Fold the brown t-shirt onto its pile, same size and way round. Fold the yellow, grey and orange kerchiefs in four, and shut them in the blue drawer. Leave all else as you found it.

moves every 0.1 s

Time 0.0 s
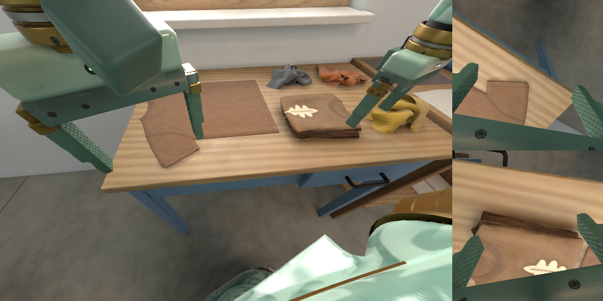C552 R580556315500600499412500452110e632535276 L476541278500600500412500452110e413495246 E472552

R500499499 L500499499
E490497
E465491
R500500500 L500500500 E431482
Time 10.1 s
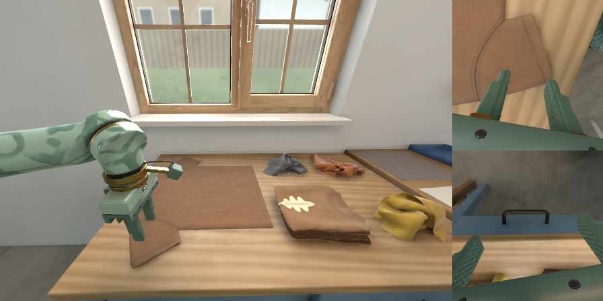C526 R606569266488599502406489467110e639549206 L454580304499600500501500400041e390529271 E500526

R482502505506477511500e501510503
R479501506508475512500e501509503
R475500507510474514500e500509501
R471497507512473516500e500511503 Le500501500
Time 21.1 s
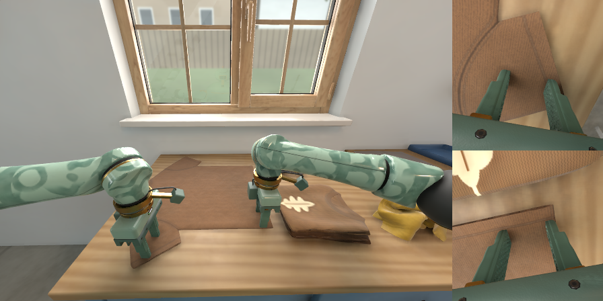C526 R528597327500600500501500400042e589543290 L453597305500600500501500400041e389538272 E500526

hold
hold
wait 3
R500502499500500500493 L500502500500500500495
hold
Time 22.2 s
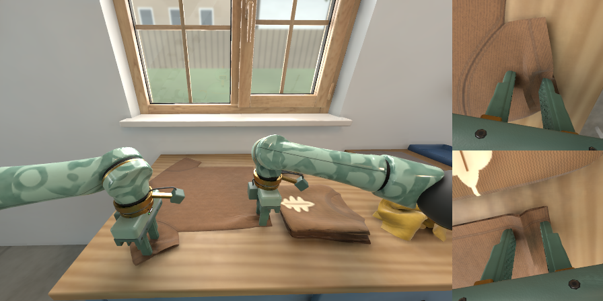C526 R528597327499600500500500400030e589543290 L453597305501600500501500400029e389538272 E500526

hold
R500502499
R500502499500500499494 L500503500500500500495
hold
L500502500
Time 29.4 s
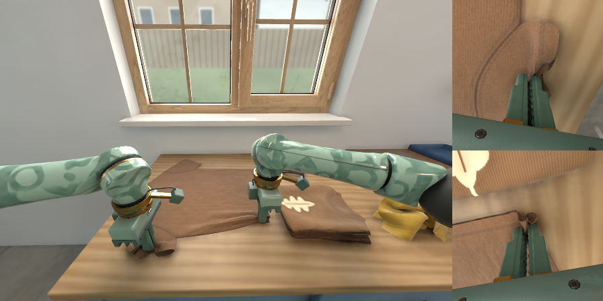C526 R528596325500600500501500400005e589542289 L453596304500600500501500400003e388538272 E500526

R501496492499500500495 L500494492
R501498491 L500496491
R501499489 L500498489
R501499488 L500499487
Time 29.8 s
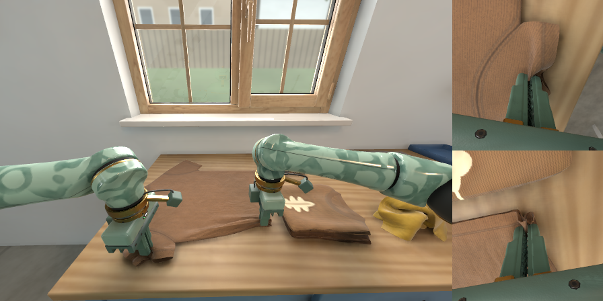C526 R528595321500600499501499400003e591541288 L453594299500600500501500400003e387537271 E500526

R501499487 L500499487
R501499487 L500499487
R501499486 L500499486
R501499485 L500499485
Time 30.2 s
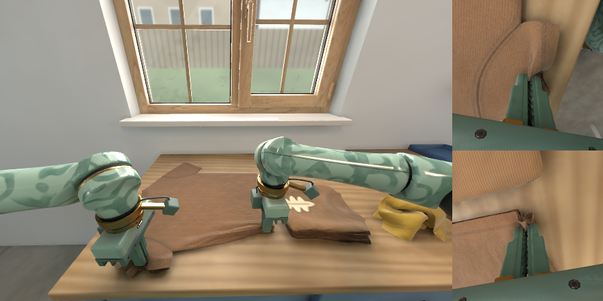C526 R529594317500600499501499400003e593540287 L453594295500600500501500400003e386537269 E500526

R501500484 L501499484
R500500483 L501499483
R501500482 L500500482
R501500481 L500500481
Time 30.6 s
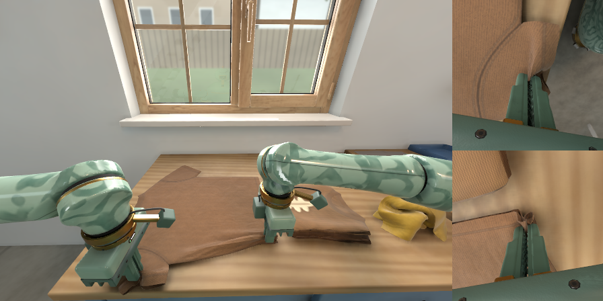C526 R529594310500600499501499400003e596539286 L453594288500600500501500400003e384538268 E500526

R501500482 L501500482
R501499484 L501499484
R501499488 L500499488
R500500491 L500500491
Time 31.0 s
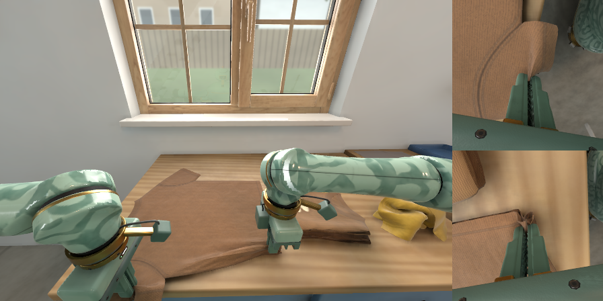C526 R529594303500600499501499400003e598538285 L454594282500600500501500400003e383538267 E500526

R500500495 L500500495
hold
hold
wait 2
R500499499 L500497500
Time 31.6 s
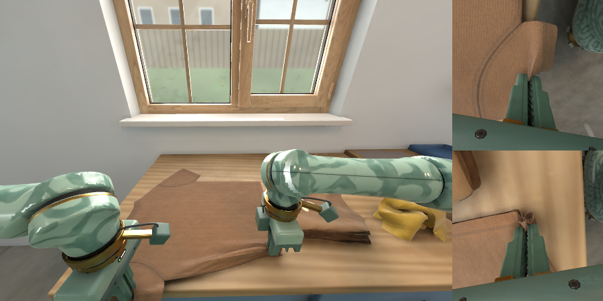C526 R529594302500600499501499400003e598538285 L454594280500600500501500400003e383538267 E500526

R500498499 L500493501
R500496500 L500488503499500501500
R500495500499500500500 L500485505
R500495501498500500500 L500483508498501500500
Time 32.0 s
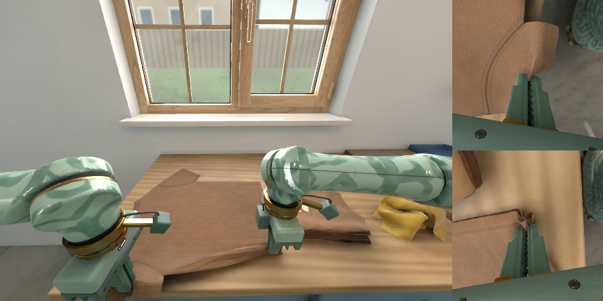C526 R529593302500600498501498400003e598537285 L454589282499600499501499400003e384536267 E500526

R500494501 L500482509498500500500
R500494501499500499500 L500483510498500500500
R500495501498500499500 L500484511498500500500
R500495501497500500500 L500486512498500500500
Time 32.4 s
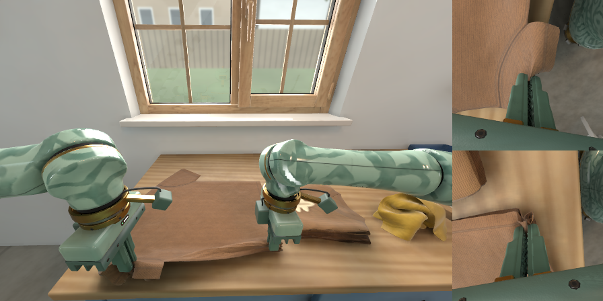C526 R529591303501600495501495400003e597536285 L453582287500600496501496400003e385532268 E500526

R500495502497500500500 L500487513497500500500
R500495502497500500500 L500487514496501500500
R499496502496500500500 L500488515496500500500
R500496503495500500500 L500489516496500500500
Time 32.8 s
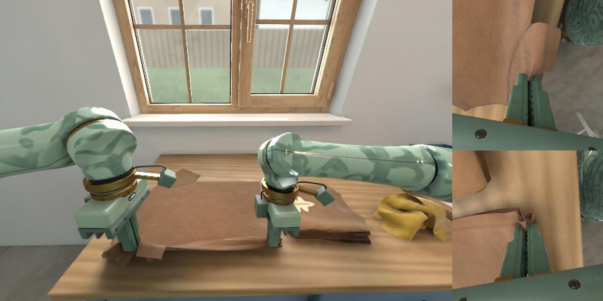C526 R529589304500599490501490401003e596535286 L453577293500599490501490401003e388529269 E500526

R500496503495500500500 L500490518496500500500
R500496503496501500500 L500491519496500500500
R499497503496500500500 L500492519496500500500
R500497504496500500500 L500494518496500500500
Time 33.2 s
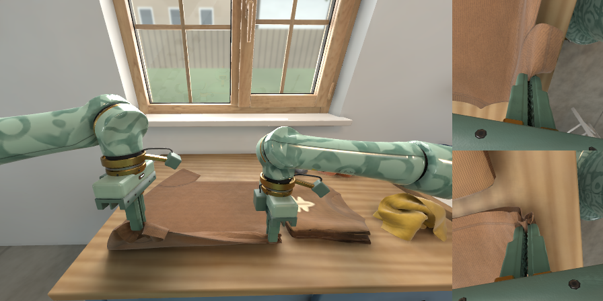C526 R528588306500599483501483401003e594534286 L453574302500599483500483401003e392526272 E500526

R500498504496500500500 L500496518496500500500
R500499504496500500500 L499499517496500501500
R500500503495500500500 L499501518495500501500
R500501504495500500500 L500503518495500500500
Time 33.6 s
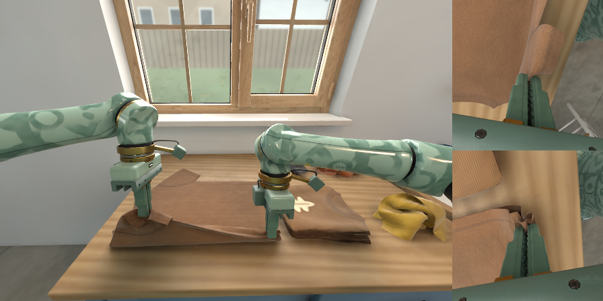C526 R529588308500597477501477403003e592534287 L453574309499597476501476403003e398525276 E500526

R500501504496500500500 L500505518495500500500
R500501504496500500500 L500508518495500500500
R500502504496500500500 L500509518495500500500
R500502504495500500500 L500510517495500500500
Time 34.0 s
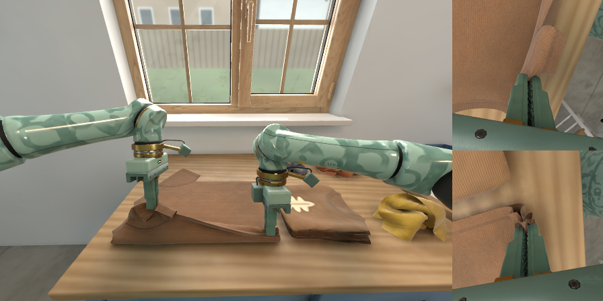C526 R529589310500596472501472404003e590535288 L453577316500595469501469405003e404525280 E500526

R500502503495500499500 L500510516496500500500
R500502503496500500500 L500510514496500500500
R500503503496500500500 L500511513495501500500
R500503502496500500500 L500512512495501500500
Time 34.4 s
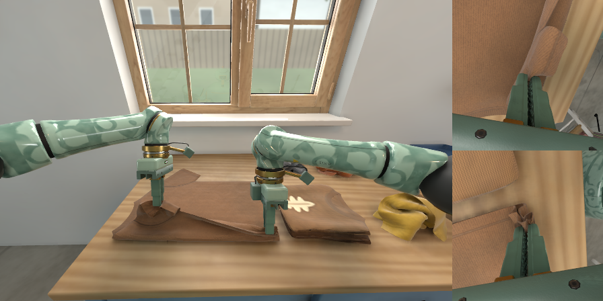C526 R529590311500594465501465406003e587536289 L452582323499592462500462408003e411527284 E500526

R499504502496500500500 L500514510496500500500
R500504502496500500500 L500515509496500500500
R500504502496500500500 L500516509496500500500
R500504502496500500500 L500516507496500500500
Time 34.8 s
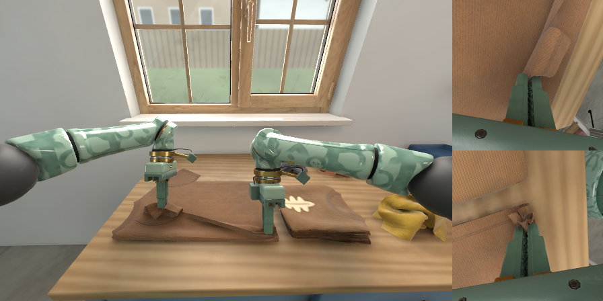C526 R528592312500591460501460409003e585538290 L452589328500590456500456410003e418531288 E500526

R500504501497500500500 L500514506497500500500
R500503500498500500500 L500511504497500500500
R500502500 L500508502
R500501500499500500500
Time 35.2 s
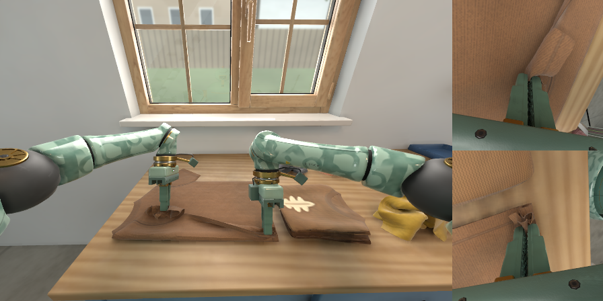C526 R529594313500590457501457410003e583539291 L452593329500588453500453412003e423535290 E500526

hold
hold
hold
hold
R500499499500500500519 L500499500499500500519
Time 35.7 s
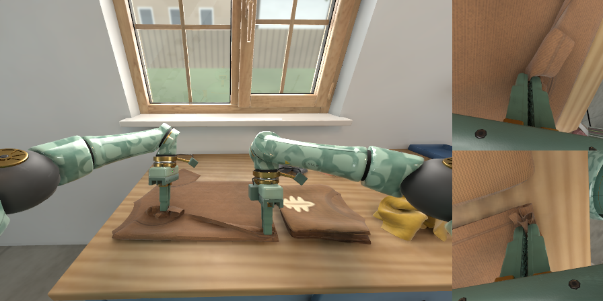C526 R529594313500590457501457410005e583539291 L452593329500588453500453412004e423535290 E500526

hold
L500500499500500500500
hold
hold
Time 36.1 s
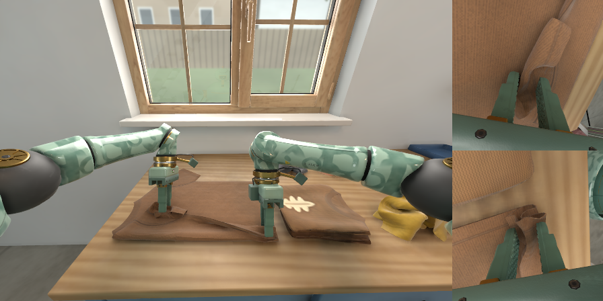C526 R529594313500590457501457410022e583539291 L452593329500588452500452412022e423535290 E500526

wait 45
R500499500
R500499502501500499500 L500498500
R500498505502501499509 L500498501500500500509
R500497509504501500500 L500497504501499500500
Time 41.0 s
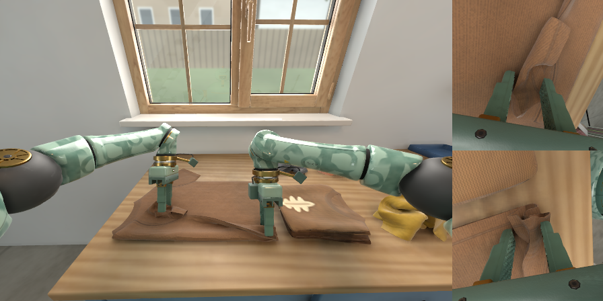C526 R529593315501591458500458409031e582539291 L452593330500588452500452412031e424535290 E500526

R500497512505500500500 L500497507503499500500
R500498514506500500500 L500497511506500500500
R500498516507500500503 L500496513508500500503
R500498517507500500500 L501496514509500500500
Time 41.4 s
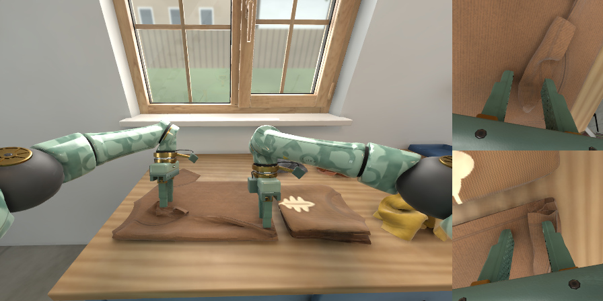C526 R529593320501594465500465406034e581538291 L452592334500591459501459409034e425535290 E500526

R500497515507500500500 L501495514509500500500
R499496514507500501500 L500494512509500500500
R500494513507500501500 L499493510508500500500
R500491512507500500500 L500492509508500500500
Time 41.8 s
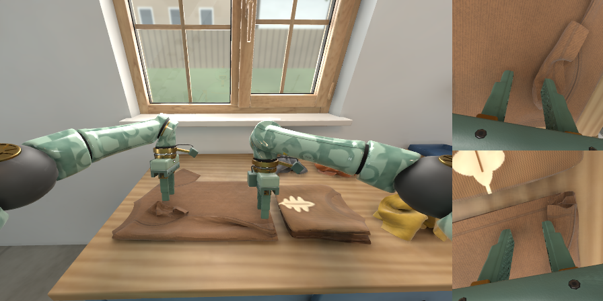C526 R529591327500597476500476403034e580538292 L452590340500596472501472404034e423533290 E500526

R500489512507500500500 L500490509508500500500
R499487511507500500500 L500488508509500500500
R500486510507500500500 L500487507509500500500
R500486508506500500500 L500487505507500500500
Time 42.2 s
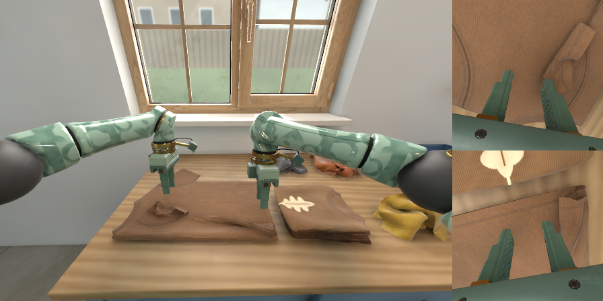C526 R529586332500599485500485401034e580536291 L452585344500599484501484401034e420531288 E500526

R500487506505500500500 L500488504506500500500
R500489504504500500500 L500491503505500500500
R500492502 L500494502
R500496501501500500500 L500497500501500500500
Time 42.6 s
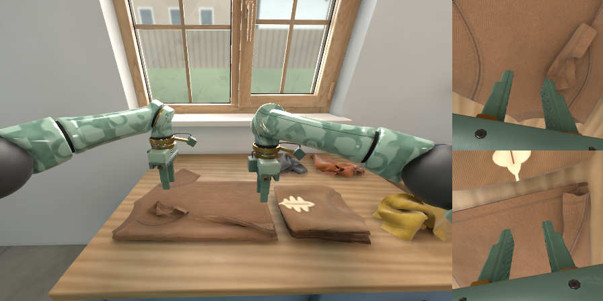C526 R529582334500599490500490401034e580533291 L452582345500599489501489401034e419529287 E500526

hold
hold
R498499496 L500499496501500499500
R497500493501500500493 L501499492501500500494
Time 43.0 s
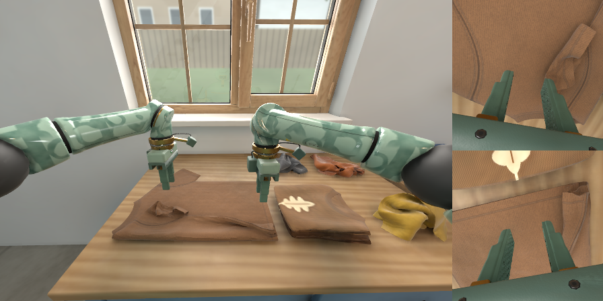C526 R528582333500599490500490401034e580533291 L452582344500600490501490401034e417528287 E500526

R495500490 L501499487501500500500
R494500487502500500494 L502500483502500500494
R492500484502500500500 L502500480502500500500
R491501482503500500494 L502501479502500500494
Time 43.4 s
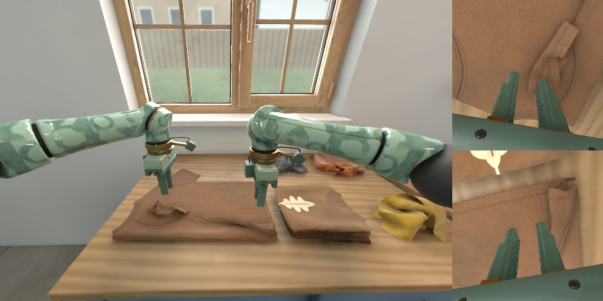C526 R525582328500600493500493400015e582533290 L453582337500600493501493400016e411528284 E500526

R491502482 L502502479503500500500
R491503483502500500500 L501503480
R491504484502500500500 L501503481502500499500
R491504484502500500500 L502504481502500499500
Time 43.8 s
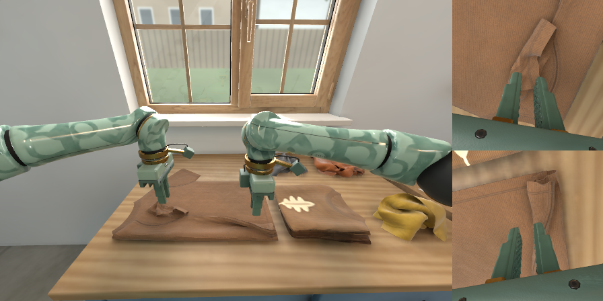C526 R521584321500600497500497400015e584532290 L454584329500600497501497400016e403529281 E500526

R491505485502500500500 L502504482502500500500
R491505485502500500485 L502504484502500500484
R492506486502500500500 L502505485502500500500
R491507485 L501507485502500500500
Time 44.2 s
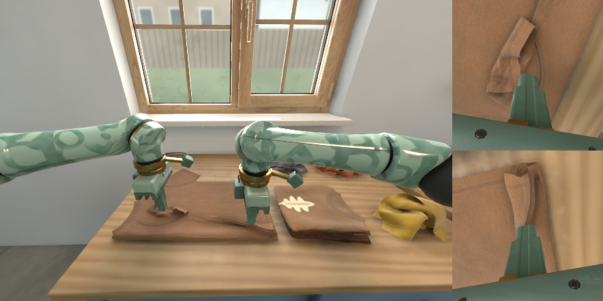C526 R518586316500600499500499400000e584532290 L455586323500600500501500400000e399530278 E500526

R491509486501500500500 L501510485
R491512486 L501513486
R494516491 L501516491
R498517496 L500517497
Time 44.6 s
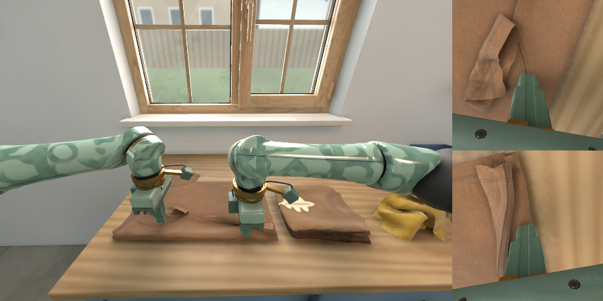C526 R514591311501600500500500400000e582535291 L455591318500600501501501400000e396533277 E500526

R502513501 L500514503
R504507504 L500508507
R506502508500500501500 L500502512
R508501511 L499500517
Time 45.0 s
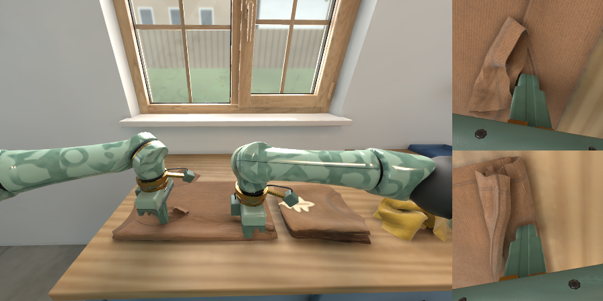C526 R516595313500600500500500400000e583538291 L455595322500600500501500400000e397536279 E500526

R509500514 L499500521
R509499515 L499500523
R509499515 L498499523
R510500515 L498499522
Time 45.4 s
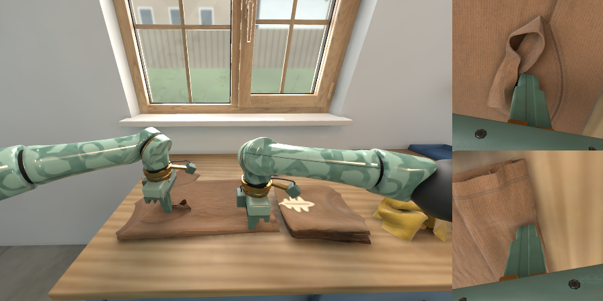C526 R520595320500600500500500400000e585539290 L454595332500600500501500400000e402536281 E500526

R509500514 L498499521
R509499513 L498499520
R509499514 L498499521
R509499514 L498499521
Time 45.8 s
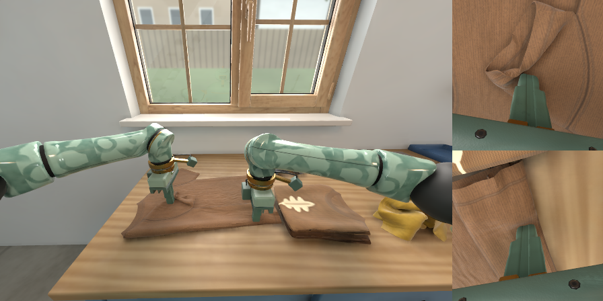C526 R524595326500600500500500400000e586540290 L453595341500600500501500400000e407536284 E500526

R509499514 L498499520
R508499513 L498499518
R506499513 L499499516
R504497513 L499497515
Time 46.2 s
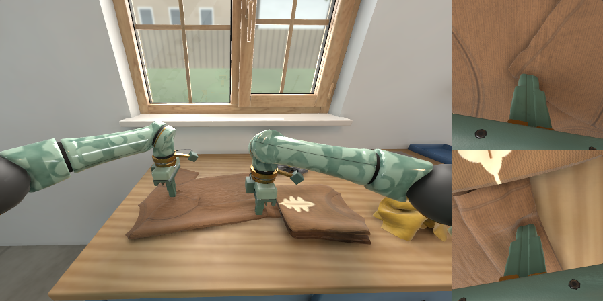C526 R527595332500600500500500400000e586541290 L452595348500600500501500400000e413536287 E500526

R503492512 L499492514
R503487511 L499486512
R502483509 L500483510
R501483508 L500484508
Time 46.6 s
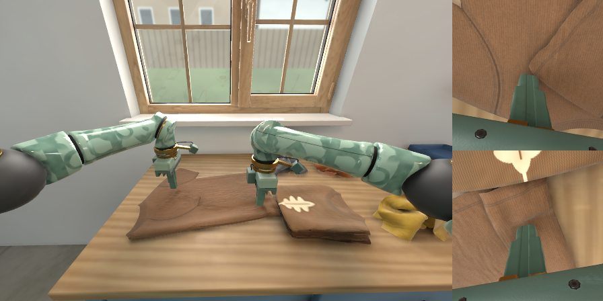C526 R528590336500600500500500400000e583539291 L452590353500600500501500400000e419534289 E500526

R501486506 L499486505
R500490504 L500489503
R500494501
L500498500
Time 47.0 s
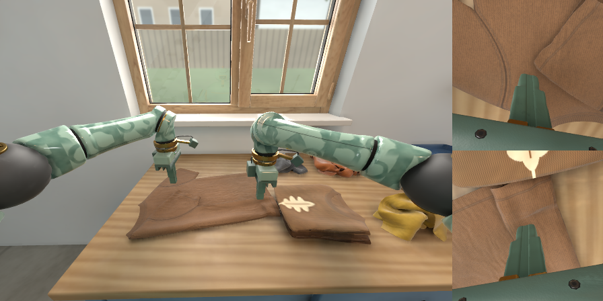C526 R528587338500600500500500400000e582537291 L452587355500600500501500400000e422532289 E500526

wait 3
B501500500
B503500500
B504500500
B505500500
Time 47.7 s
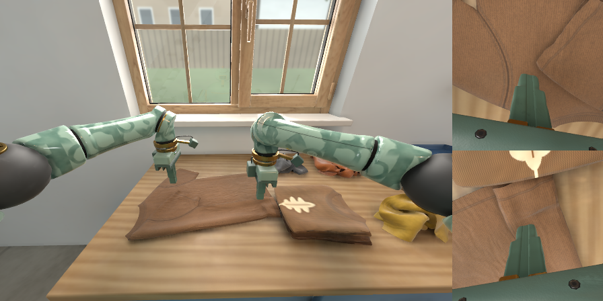C526 R528587338500600500500500400000e582537291 L452587355500600500501500400000e422532289 E500526

B507500500
B508500500
B509500500
B510500500
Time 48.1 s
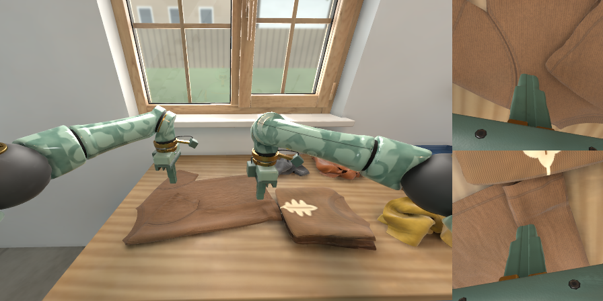C526 R528587338500600500500500400000e582537291 L452587355500600500501500400000e422532289 E500526

B511500500
B512500500
B512500500
B513500500
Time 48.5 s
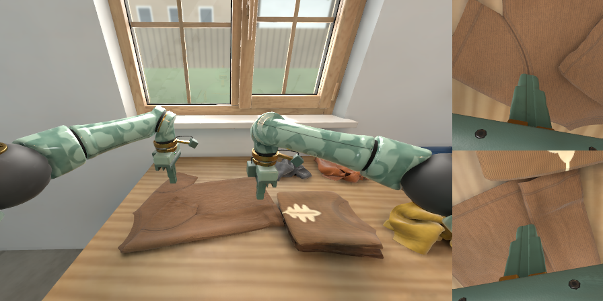C526 R528587338500600500500500400000e582537291 L452587355500600500501500400000e422532289 E500526

B514500500
B515500500
B514500500
B514500500
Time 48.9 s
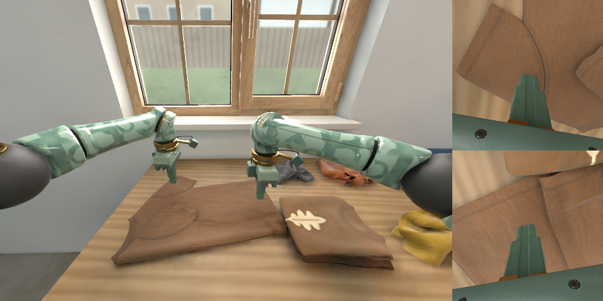C526 R528587338500600500500500400000e582537291 L452587355500600500501500400000e422532289 E500526

B515500500
B515500500
B514500500
B514500500
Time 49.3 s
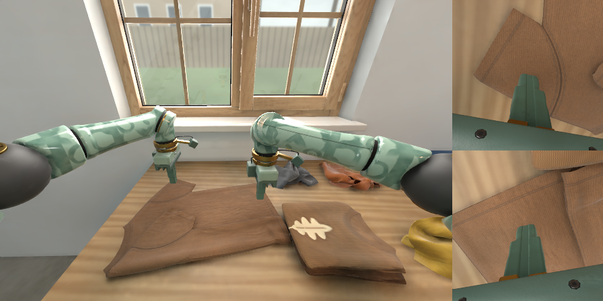C526 R528587338500600500500500400000e582537291 L452587355500600500501500400000e422532289 E500526

B514500500
B513500500
B512500500
B511500500
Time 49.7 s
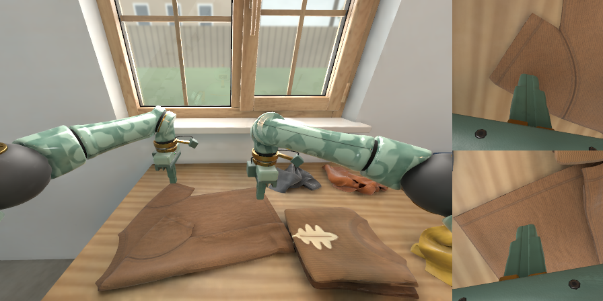C526 R528587338500600500500500400000e582537291 L452587355500600500501500400000e422532289 E500526

B510500500
B509500500
B509500500
B507500500
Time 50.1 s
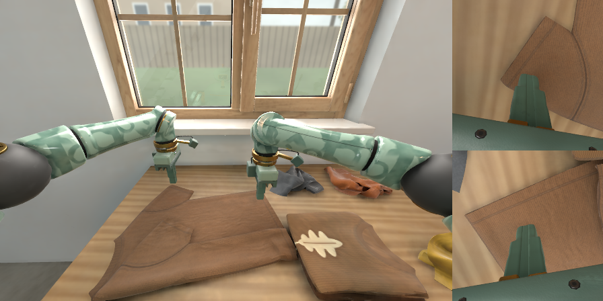C526 R528587338500600500500500400000e582537291 L452587355500600500501500400000e422532289 E500526

B506500500
B504500500
B503500500
hold
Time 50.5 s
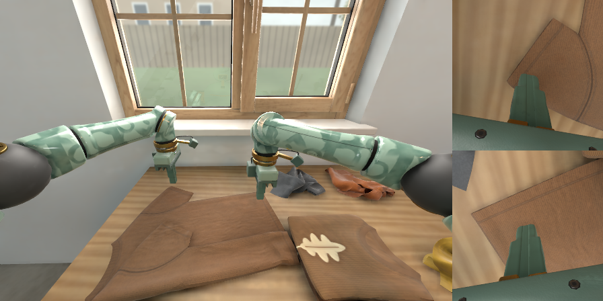C526 R528587338500600500500500400000e582537291 L452587355500600500501500400000e422532289 E500526

hold
hold
R500500502500499500500 L499499499500499500500
R500500505500497500500 L499500499500497500500
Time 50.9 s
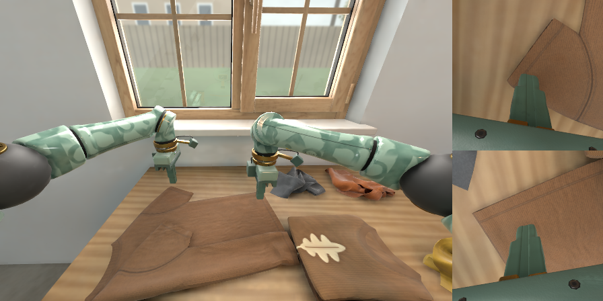C526 R528587338500600500501500400000e582537291 L451587355500600500502500400000e422532289 E500526

R500501509500495500500 L498501499500495500500
R501501511500494500516 L497502498500494500516
R501502514500493500500 L496503498500493500500
R501503516501492500519 L495503498500492500516
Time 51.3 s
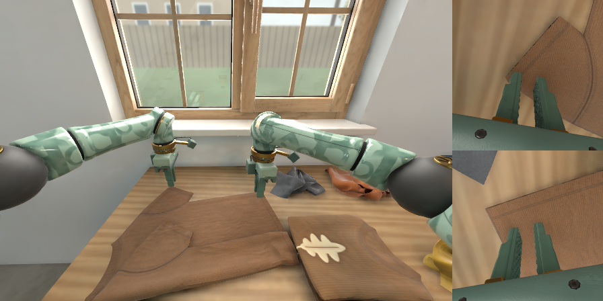C526 R529588343500600499509499400016e578539292 L450588354500600500510500400016e420533289 E500526

R501503515501492500500 L496502498500492500500
R501502513500493500503 L497502498500493500503
R501501510500494500500 L497501499500495500500
R501501507501496500500 L498501499500497500500
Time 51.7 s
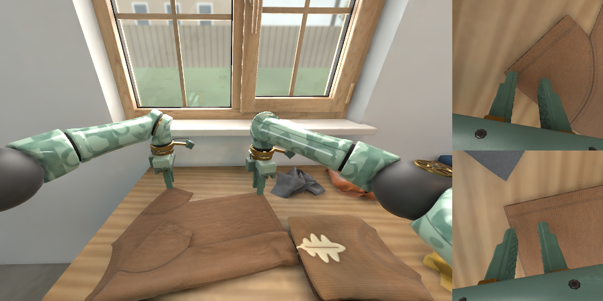C526 R529589349500600499520499402025e574541293 L449589354500600500520500402025e419534288 E500526

L499500499
hold
R499499499500500500500
R500499500
hold
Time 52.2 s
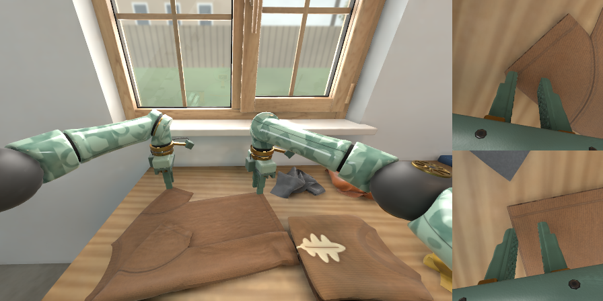C526 R529589350500600500521500402025e573541293 L448589354500600500520500402025e418534288 E500526

R500499499
L500499499
R500501500 L500501499
R500503500 L499503499
R500506500 L499506499
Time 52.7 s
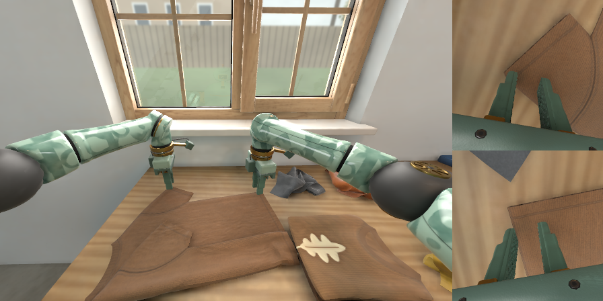C526 R529590350500600500521500402025e573542293 L448590354500600500520500402025e418534288 E500526

R501507501 L498507499500499500500
R501508501 L498508499
R501508501 L498508499
R500507500 L499507499
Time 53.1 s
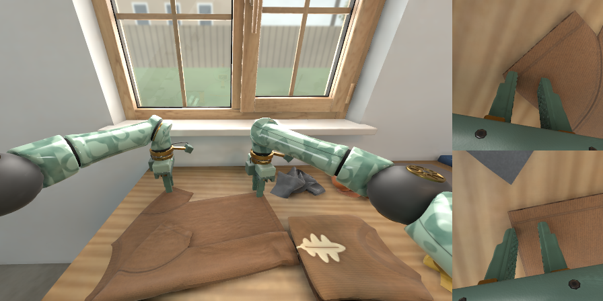C526 R530594350500600500521500402025e573544294 L448594354500600500521500402025e417536288 E500526

R500504500 L499505500
hold
hold
L500499499
hold
